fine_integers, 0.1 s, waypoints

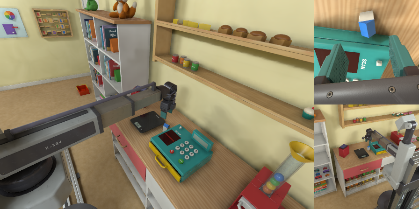R 737 76 875, 0 0 -100, 95 33 0, 63. Base. Camera 206 -476 1457, 52 64 -56, 80 -59 7
73736,7595,87477,-18221,-25578,-16,6300,0,0,0

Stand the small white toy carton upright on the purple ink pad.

74069,6358,87477,-18463,-25458,56,6300,0,54,1
